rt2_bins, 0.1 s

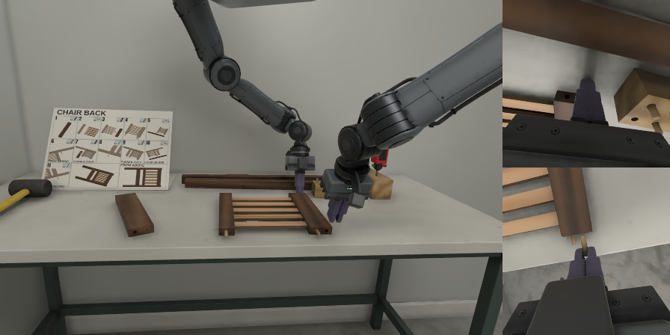R 64 -199 73, 35 20 -92, 49 -87 0, 6. L 347 -38 18, -23 -13 -97, 50 -87 0, 0. Base. Camera -615 -281 349, 88 40 -25, 42 -91 4

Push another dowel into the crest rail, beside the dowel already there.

0 128 128 121 128 128 128 255 127 127 128 128 128 128 255 128 128 128
